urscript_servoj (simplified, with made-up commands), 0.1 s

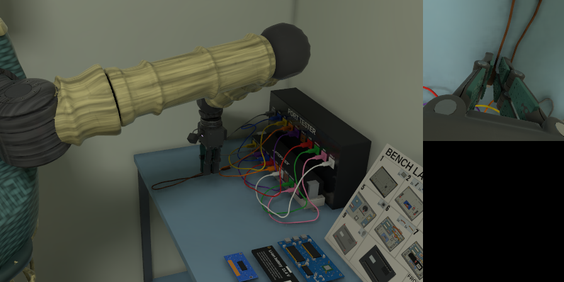R joints 101 35 50 98 96 56 -89, 753 -172 45, 0 1 -100, 55 84 1, 12. Torso joints 777. Base. Camera -471 -927 862, 76 47 -45, 53 -85 2
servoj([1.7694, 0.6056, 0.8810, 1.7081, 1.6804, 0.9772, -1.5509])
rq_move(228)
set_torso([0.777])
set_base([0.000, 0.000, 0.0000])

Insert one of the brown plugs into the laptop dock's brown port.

servoj([1.8136, 0.6408, 0.8850, 1.7300, 1.7074, 1.0143, -1.5769])
rq_move(255)
set_base([0.000, 0.000, -0.0002])
